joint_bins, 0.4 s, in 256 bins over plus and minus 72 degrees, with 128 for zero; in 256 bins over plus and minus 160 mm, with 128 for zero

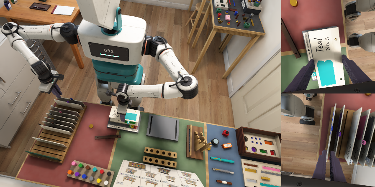R joints 72 84 -80 139 -96 87 -33, 285 -315 118, -1 0 -100, 100 -4 -1, 10. L joints 102 32 -116 127 -93 69 3, 323 110 90, 0 0 -100, -100 1 0, 79. Torso joints 386. Base. Camera 743 226 1032, -53 -4 -85, -16 99 5

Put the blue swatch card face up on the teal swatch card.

119 126 122 125 116 119 129 20 125 127 126 127 124 126 129 137 128 128 128 128
